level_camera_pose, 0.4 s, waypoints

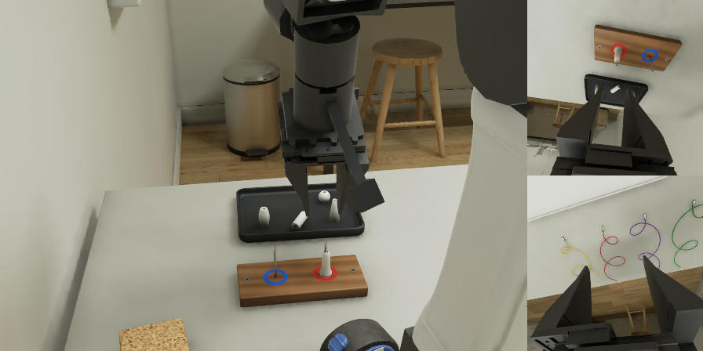R 695 310 658, -1 100 7, -100 -1 -4, 75. L 54 337 524, 1 95 31, -100 2 -5, 32. Camera 438, -1 50 87, 100 3 0
R674577415499600507400499496075 L514584381501595531400502495032

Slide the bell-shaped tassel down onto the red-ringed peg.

L514581379502596528400503495032
